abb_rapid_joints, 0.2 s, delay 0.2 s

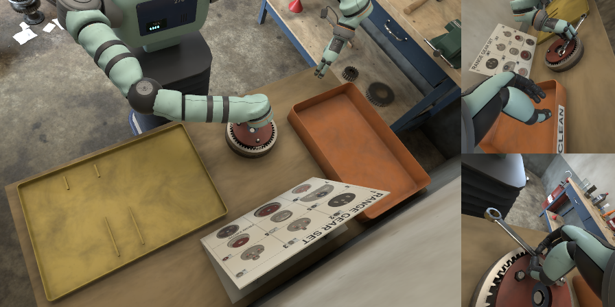R joints 92 11 -71 59 149 -101 -46, 423 117 61, -4 -8 -100, -78 63 -1, 2, tips 16 28 89, 15 49 92, 6 37 56. L joints 53 112 -50 110 149 -59 -29, 430 387 168, 1 0 -100, -64 77 0, 20, tips 12 -23 104, 20 -55 106, 6 -56 105. Torso joints 227. Base. Camera 828 -257 890, -32 29 -90, 47 88 12
T_ROB_R: MoveAbsJ [91.7,10.6,-71.0,58.7,148.8,-100.8,-45.6], vmax, fine, tool0;
T_ROB_R: g_MoveTo 2.3;
T_ROB_R: Set_thumb [15.6,27.9,89.3];
T_ROB_R: Set_index [15.4,48.6,92.5];
T_ROB_R: Set_middle [5.7,37.0,55.5];
T_ROB_L: MoveAbsJ [53.2,111.7,-49.5,109.7,148.8,-58.7,-29.2], vmax, fine, tool0;
T_ROB_L: g_MoveTo 20.2;
T_ROB_L: Set_thumb [12.5,-22.8,104.3];
T_ROB_L: Set_index [20.1,-55.5,105.6];
T_ROB_L: Set_middle [5.7,-55.9,105.1];
Set_torso [227.1];
Set_base [0.0,0.0,0.0];

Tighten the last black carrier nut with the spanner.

T_ROB_R: MoveAbsJ [91.0,13.2,-70.9,62.9,148.4,-100.0,-44.5], vmax, fine, tool0;
T_ROB_R: g_MoveTo 0.0;
T_ROB_R: Set_thumb [14.6,31.0,88.3];
T_ROB_R: Set_index [16.1,44.3,89.5];
T_ROB_R: Set_middle [5.8,37.0,56.7];
T_ROB_L: MoveAbsJ [53.2,111.7,-49.5,109.9,148.7,-58.6,-29.0], vmax, fine, tool0;
T_ROB_L: Set_thumb [12.7,-23.6,104.4];
T_ROB_L: Set_index [19.9,-55.7,105.6];
T_ROB_L: Set_middle [5.7,-55.9,105.0];
